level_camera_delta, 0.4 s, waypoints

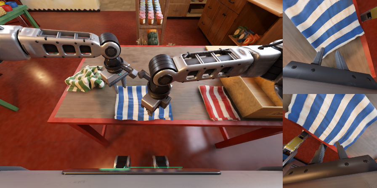R 52 385 199, 0 100 0, 64 0 77, 39. L -99 385 310, 0 100 0, -69 0 -72, 37. Base. Head 0 54. Camera 1256, 0 81 58, 100 0 0

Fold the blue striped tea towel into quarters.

R428506500502544497497 L485509527502551496500 B500500500 E500499
